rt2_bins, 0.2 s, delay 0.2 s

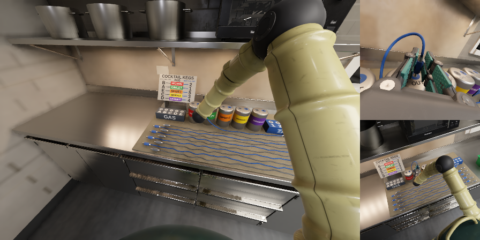R 927 -130 208, 89 -45 0, -45 -89 -1, 18. Base. Camera 136 12 604, 80 10 -60, 13 -99 0

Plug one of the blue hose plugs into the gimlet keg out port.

0 128 128 128 128 128 128 254 128 128 128
